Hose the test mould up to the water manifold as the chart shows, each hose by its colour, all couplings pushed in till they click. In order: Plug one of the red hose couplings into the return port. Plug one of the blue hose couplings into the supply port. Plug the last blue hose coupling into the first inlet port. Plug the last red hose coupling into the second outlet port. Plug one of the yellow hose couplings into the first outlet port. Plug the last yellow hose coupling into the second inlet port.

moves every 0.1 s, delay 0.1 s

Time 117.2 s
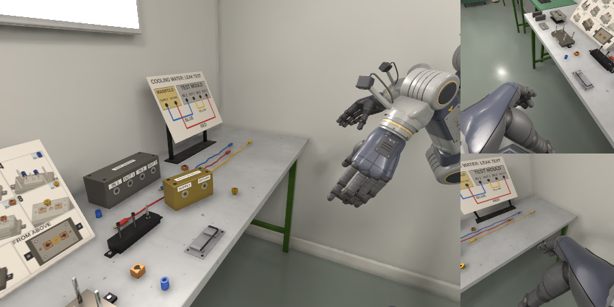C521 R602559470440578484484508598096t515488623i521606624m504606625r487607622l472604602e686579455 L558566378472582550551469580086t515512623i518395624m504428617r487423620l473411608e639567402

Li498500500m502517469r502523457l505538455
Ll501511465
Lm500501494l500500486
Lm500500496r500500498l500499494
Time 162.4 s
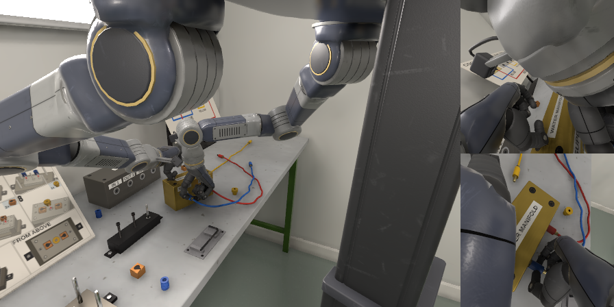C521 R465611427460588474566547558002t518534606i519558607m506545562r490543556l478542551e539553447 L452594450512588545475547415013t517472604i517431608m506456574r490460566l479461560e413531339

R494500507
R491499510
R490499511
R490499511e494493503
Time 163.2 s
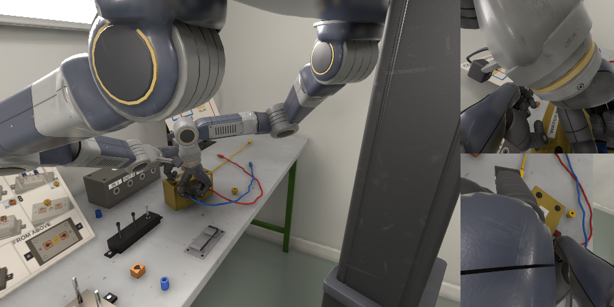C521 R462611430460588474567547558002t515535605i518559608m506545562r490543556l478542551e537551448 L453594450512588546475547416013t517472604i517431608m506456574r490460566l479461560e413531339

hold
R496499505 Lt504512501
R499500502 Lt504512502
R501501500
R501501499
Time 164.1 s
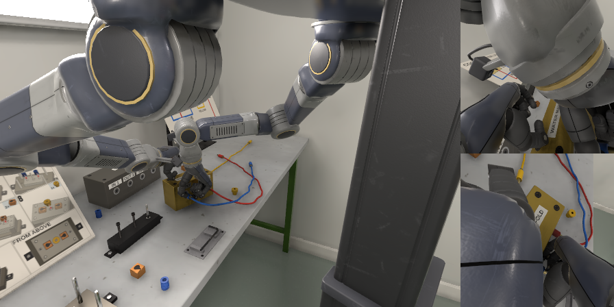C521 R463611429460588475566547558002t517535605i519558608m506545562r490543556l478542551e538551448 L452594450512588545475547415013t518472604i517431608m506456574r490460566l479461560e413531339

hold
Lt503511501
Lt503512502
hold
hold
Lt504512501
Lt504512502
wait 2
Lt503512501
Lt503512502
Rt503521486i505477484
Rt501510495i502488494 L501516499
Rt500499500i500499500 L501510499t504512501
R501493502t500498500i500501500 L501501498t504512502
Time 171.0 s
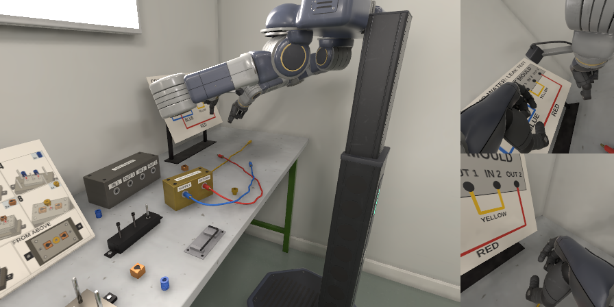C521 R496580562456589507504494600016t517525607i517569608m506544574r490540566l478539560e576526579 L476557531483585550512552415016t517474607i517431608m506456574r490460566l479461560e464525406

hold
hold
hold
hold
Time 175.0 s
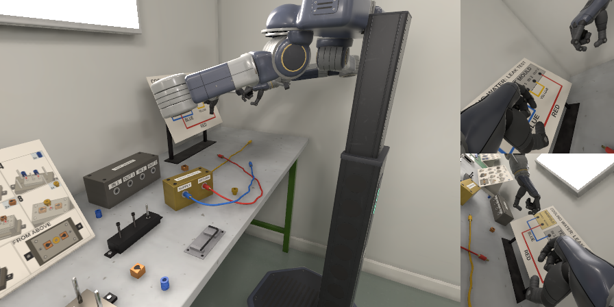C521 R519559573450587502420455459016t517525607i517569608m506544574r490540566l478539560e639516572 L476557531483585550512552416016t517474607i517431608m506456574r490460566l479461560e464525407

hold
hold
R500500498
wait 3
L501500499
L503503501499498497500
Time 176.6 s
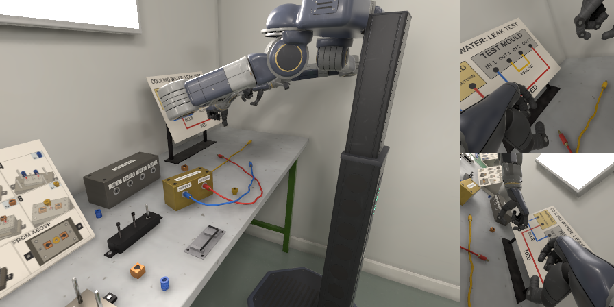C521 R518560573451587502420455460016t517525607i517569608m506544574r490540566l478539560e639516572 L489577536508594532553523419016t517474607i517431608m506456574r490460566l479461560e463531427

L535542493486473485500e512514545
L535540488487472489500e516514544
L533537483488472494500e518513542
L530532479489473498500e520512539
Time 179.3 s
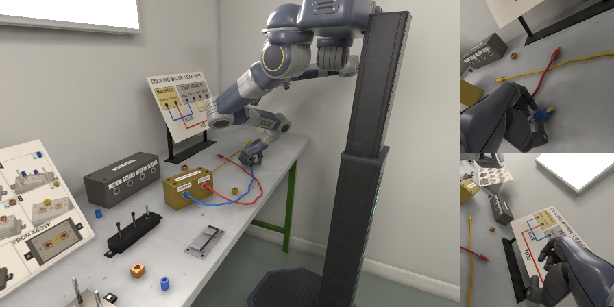C521 R519560573450587502420455460016t517525607i517569608m506544574r490540566l478539560e639516572 L520620516499600510600501503009t517471607i518436608m506456574r490460566l479461560e488548468

L500503498t500498500i500505500
Lt500497500i500505500
Lt500499500i500501500
Lt501491496i502509495m500500498r500500499l500500499
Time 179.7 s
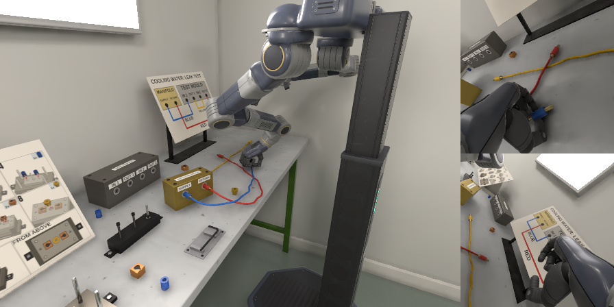C521 R519560573450587502420455460016t517525607i517569608m506544574r490540566l478539560e639516573 L520621516499599510600500503005t517469607i518441608m506456574r490460566l479461560e489549468

Lt502482490i504517489m500500497r500500497l501500497
Lt503475485i505523483m500500497
Lm500500497r500500497l501499497
Lt503476485i505523484m500500497r500500497l501500498
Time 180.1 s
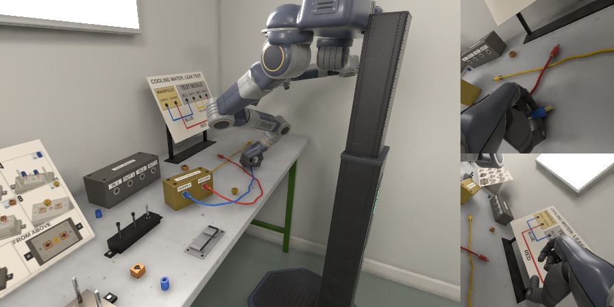C521 R518560573450587502420455460016t517525607i517569608m506544574r490540566l478539560e639516573 L520622515499600510600500503002t517466605i519443607m506456571r490460563l479461557e489549467

Lt504476485m500500497r500500497l500500498
Lm500500497r500500497l500500498
L500498499
L500489499m500500497r500499497l500499498
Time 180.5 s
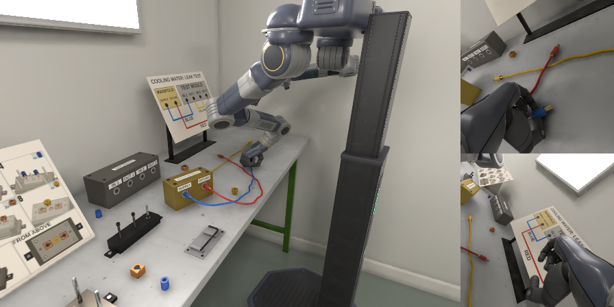C521 R519560573450587502420455460016t517525607i517569608m506544574r490540566l478539560e639516573 L520621515499600510600500503001t517465605i519442607m506456567r490460560l479460554e489549468

L500477498501500500500
L499467494503500499500i505524482m500500497l500499498e487489496
R500499498 L497461489505500499500m500499498r500499498e483487492
L495456485507499499500e480488487
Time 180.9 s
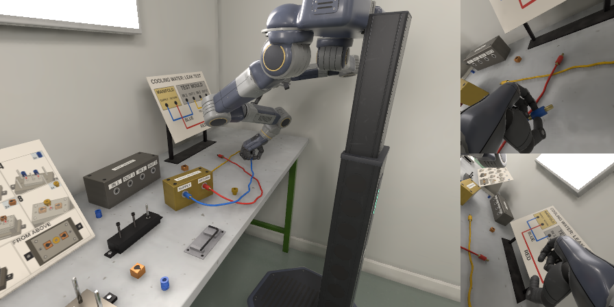C521 R519560573450587502420455460016t517525607i517569608m506544574r490540566l478539560e639516573 L520610514500599513600499503001t517465605i519442607m506456564r490459558l478459552e485546467

L494453482509499498500e479487484
L492452480510499497500m500499499r499498499l500499499e478486480
L488454479509499497500e479486477
L482458477508497498500e477486471
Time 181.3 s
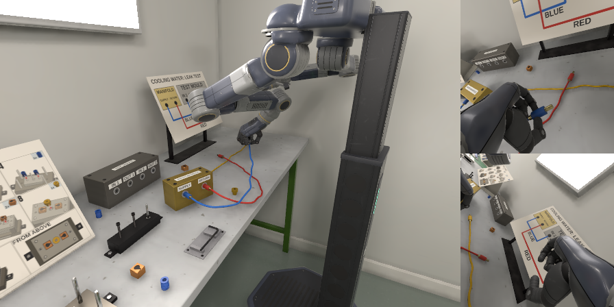C521 R518560573450587502420455460016t517525607i517569608m506544574r490540566l478539560e639516573 L517592508503597525600496504002t517465605i519442607m506455563r490458556l478459551e476541460

L475462475508496497500e478483462
L469468474507495497500e477482451
L464474474505494497500e481482442
L460480474504493496500e487481433
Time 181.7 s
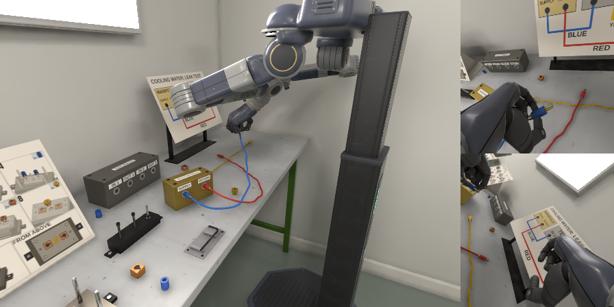C521 R518560573450587502420455460016t517525607i517569608m506544574r490540566l478539560e639516573 L504574497506593537599490509002t517465605i519442607m506455563r490457556l478458551e466533443

L457484475503493496500e495481428
L456487475502493497500e503482427
L456489474502492497500e512484430
L456492473502491496500e519486434
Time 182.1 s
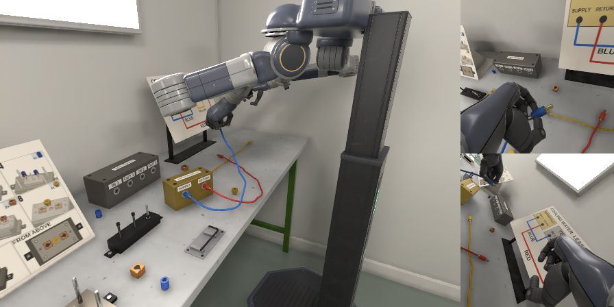C521 R518559573450587502420455460016t517525607i517569608m506544574r490540566l478539560e639516572 L485567487507591542597484519002t517465605i519442607m506455563r490457556l478458551e463525412

L456494472502491495500e525489441
L457496471502491495500e528493449
L458499470502490495500e528496459
L459502468502489494500e528499465
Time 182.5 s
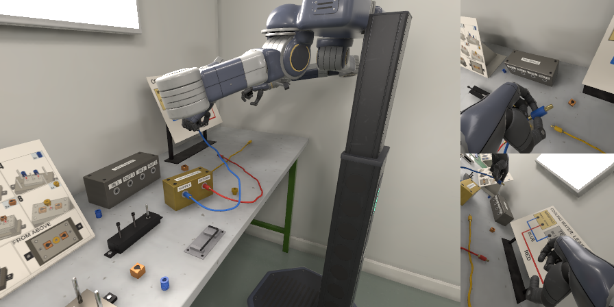C521 R518560573450587502420455460016t517525607i517569608m506544574r490540566l478539560e639516573 L465565475508589546592475532002t518465605i519442607m506455563r490457556l478458551e474520385

L460505467502489494500e525500474
L461508466501489494500e521501480
L462510465501489493500e517501485
L463510465501489493500e513501489
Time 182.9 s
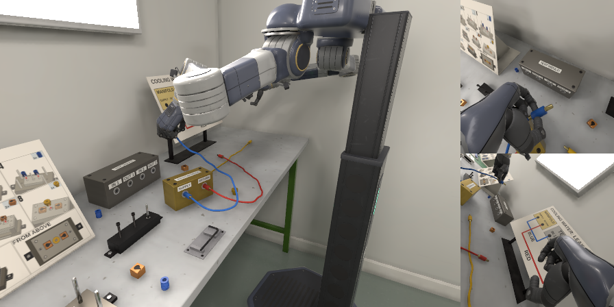C521 R518559573450587502420455460016t517525607i517569608m506544574r490540566l478539560e639516573 L447568461509587549582466546002t518465605i519442607m506455563r490457556l478458551e485520373

L465510466501489493500e508502494
L468510469501490493500e504501497
L472509473500491494500e500501500
L477507478500493496500e498501502
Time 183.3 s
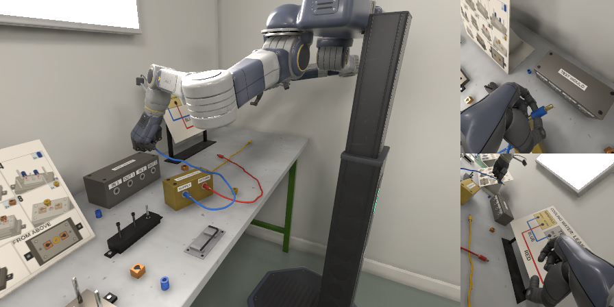C521 R518559573451587502420455459016t517525607i517569608m506544574r490540566l478539560e639516573 L432572447511585552569456557002t518465605i519442607m506455563r490457556l478458551e489521370

L484505483500495497500e498501502
L492502491500497498500e498499501
L498500497
hold
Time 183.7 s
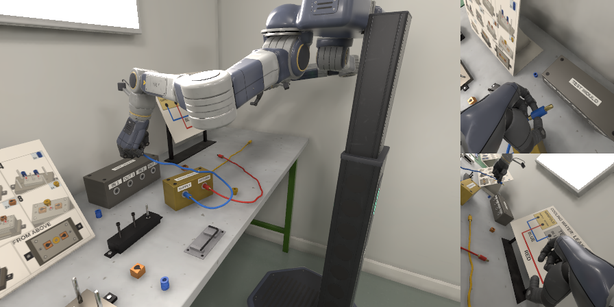C521 R518560572451587502420456459016t517525607i517569608m506544574r490540566l478539560e639516573 L426575441511584553563453561002t518465605i519442607m506455563r490457556l478458551e488521370

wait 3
L502500500
hold
L501499500
hold
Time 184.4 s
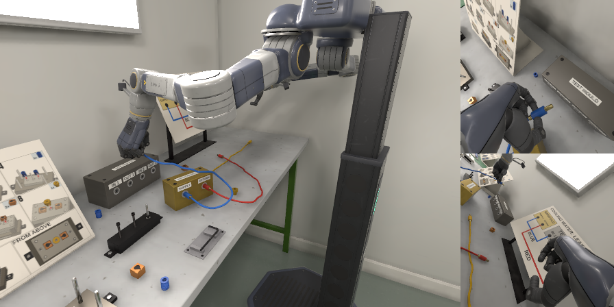C521 R518560573451587502420455460016t517525607i517569608m506544574r490540566l478539560e639516573 L426575441511584553563453561002t518465605i519442607m506455563r490457556l478458551e488521370

hold
L498509496501498498500
L494519492501495496500
L491527490502494494500
L490531489502493493500
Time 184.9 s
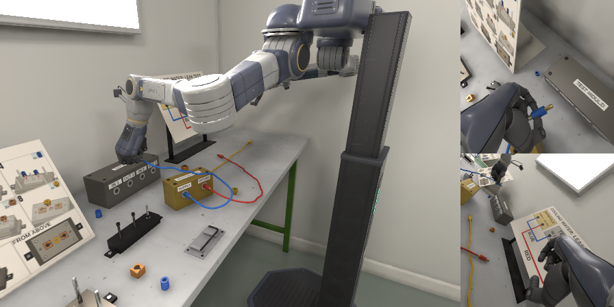C521 R518560573451587502420455460016t517525607i517569608m506544574r490540566l478539560e639516573 L424579440512583554560450563002t518465605i519442607m506455563r490457556l478458551e488523371

L489535489502492493500e495513510
L489537491502492493500e492512512
L490535494502493493500e491513514
L491530498502494493500e491513516
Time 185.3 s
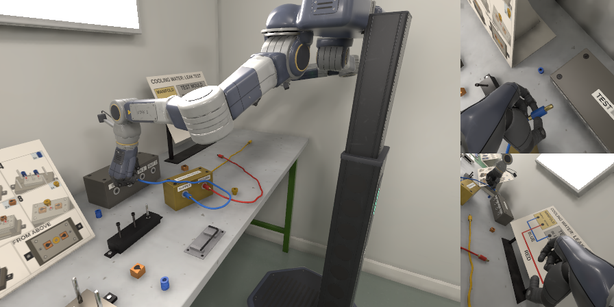C521 R518560573451587502420456460016t517525607i517569608m506544574r490540566l478539560e639516573 L419596435515579559544441568002t518465605i519442607m506455563r490457556l478458551e486529375

L493525499501495494500e491510515
L495522499501496496500e492508513
L497518500501497498500
L499513499500498499500
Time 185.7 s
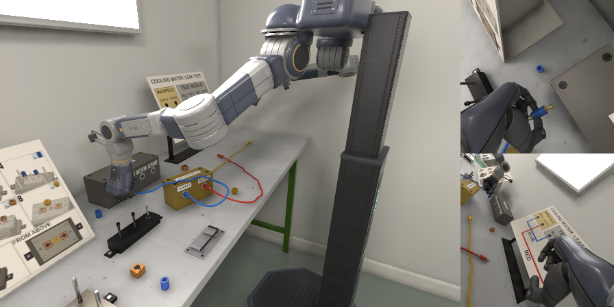C521 R518560573451587502420456460016t517525607i517569608m506544574r490540566l478539560e639516573 L416606435518577562535436569002t518465605i519442607m506455563r490457556l478458551e483534381

L500507499
hold
hold
L501499500
hold
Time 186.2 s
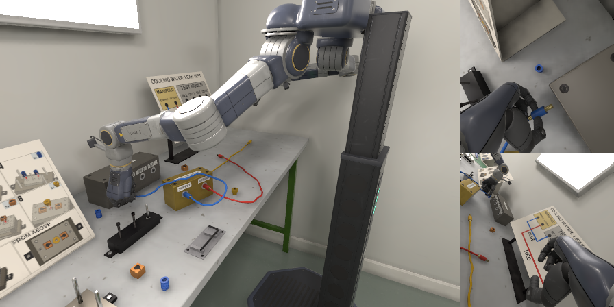C521 R518560573451587502420455460016t517525607i517569608m506544574r490540566l478539560e639516573 L415610435517576562533436570002t518465605i519442607m506455563r490457556l478458551e482536383

hold
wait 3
L497499503500499499500
L494499506500498498500
L493500506
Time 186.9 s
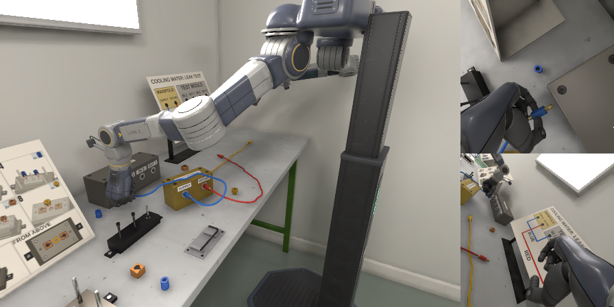C521 R518559572451587502420455459016t517525607i517569608m506544574r490540566l478539560e639516573 L414610436518576562531436570002t518465605i519442607m506455563r490457556l478458551e481536384

L493500504500499499500
L493499503
L494499503
L497499502
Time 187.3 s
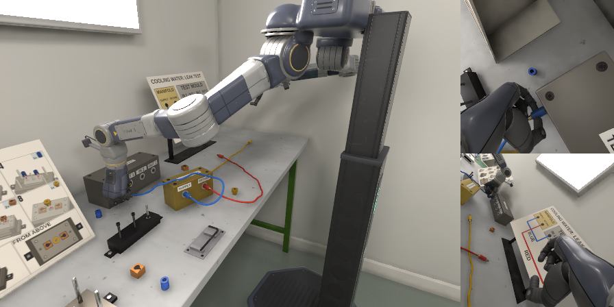C521 R518560573451587502420456460016t517525607i517569608m506544574r490540566l478539560e639516573 L411610438518576562529435570002t518465605i519442607m506455563r490457556l478458551e478535388

hold
Lt504477486i505524481
hold
L498499501
L494498503
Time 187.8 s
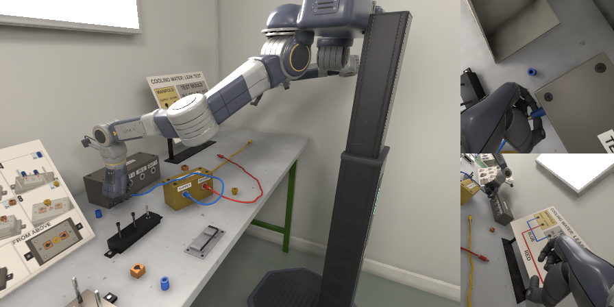C521 R518559572451587502420455459016t517525607i517569608m506544574r490540566l478539560e639516573 L410610438518576562529435571002t517465605i519442607m506455563r490457556l478458551e477535389

L491497505
L490498506
L489497506
L488496507
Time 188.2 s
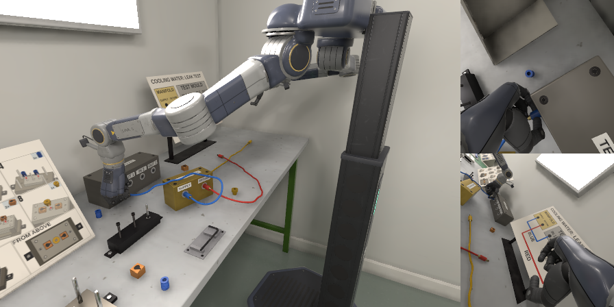C521 R519559572450587502420455459016t517525607i517569608m506544574r490540566l478539560e639516573 L409610439519576562529435571002t516465605i519442607m506455563r490457556l478458551e475535392

L488496507t506477484i505524482
hold
L491497505
L492496504500501502500
